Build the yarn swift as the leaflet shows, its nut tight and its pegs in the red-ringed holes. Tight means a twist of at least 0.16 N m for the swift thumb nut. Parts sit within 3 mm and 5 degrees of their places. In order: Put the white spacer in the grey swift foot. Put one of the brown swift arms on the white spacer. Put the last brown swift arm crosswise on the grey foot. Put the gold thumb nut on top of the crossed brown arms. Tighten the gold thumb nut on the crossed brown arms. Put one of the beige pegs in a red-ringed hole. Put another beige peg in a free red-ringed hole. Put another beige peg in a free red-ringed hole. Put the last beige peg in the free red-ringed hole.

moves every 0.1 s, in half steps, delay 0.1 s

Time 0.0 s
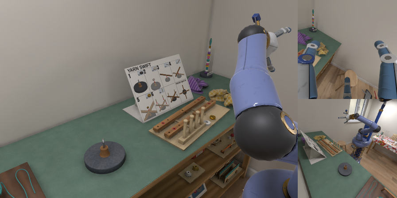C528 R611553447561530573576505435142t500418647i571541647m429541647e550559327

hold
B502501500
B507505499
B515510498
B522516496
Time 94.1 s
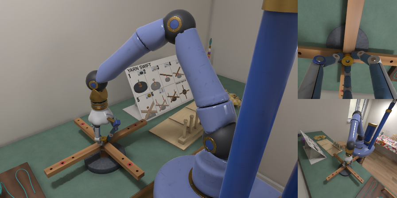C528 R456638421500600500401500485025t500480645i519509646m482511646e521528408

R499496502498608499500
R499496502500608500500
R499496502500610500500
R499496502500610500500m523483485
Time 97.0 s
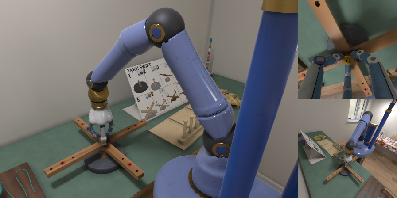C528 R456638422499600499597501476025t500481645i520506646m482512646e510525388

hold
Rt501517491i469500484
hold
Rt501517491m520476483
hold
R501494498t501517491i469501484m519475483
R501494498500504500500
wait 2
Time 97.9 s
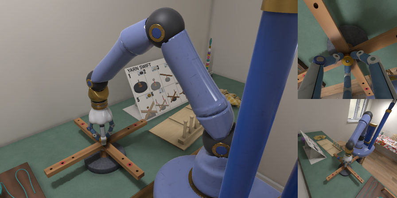C528 R456638422499600499597501475025t500481645i519507646m481511646e510525388

R501494498t500509496i483500493m512489493
Rt500501500i500499500m501500500
Rt500499500i501500500m500501500
Rt500499500i501501500m499500500
Rt500498499i501502499m498500499
Rt500498499i501502499m498501499
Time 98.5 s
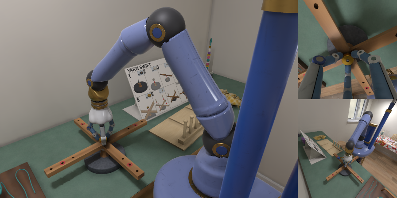C528 R456638422499600499597501474030t500478646i522508646m479513646e511525387

Rt500494500i504505500m495502500
Rt500494501i504506501
Rm497501501
hold
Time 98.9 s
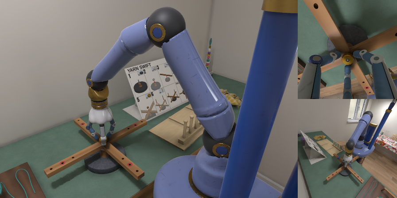C528 R456638422499600499597501474041t500472646i525513646m475515646e511525387

R503486500t500499500
R506460502500498500500
R531452508504492505500
R569466520509486511500
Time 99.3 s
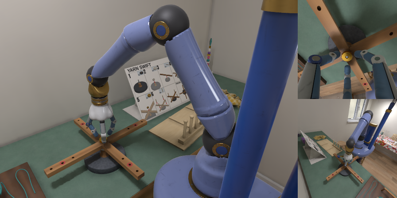C528 R458632422497600500597503476043t500471646i526514647m475515647e516522386

R598480529514480515500
R602488530518474516500
R599492527519472514500
R596492525522470511500
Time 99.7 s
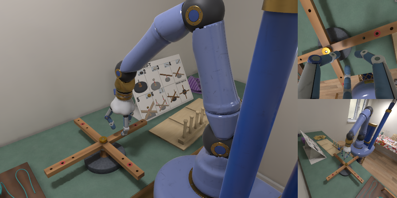C528 R479629429484598510599516495043t500471646i526514647m475515647e536515381

R594492526522468504500
R592492527520468497500
R589494527514468491500
R586494528507470483500
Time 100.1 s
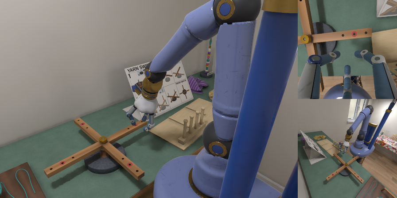C528 R499627434480596519596516521043t500471646i526514647m475515647e550512375

R582492527499470477500
R579494528490472476500
R585494529488470476500
R593492532485470479500
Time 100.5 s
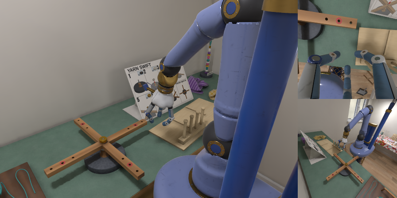C528 R516626439491599512591503542043t500471646i526514647m475515647e552512376

R600490533485472484500
R601492534485474487500
R589498530487480491500
R567506524492488494500
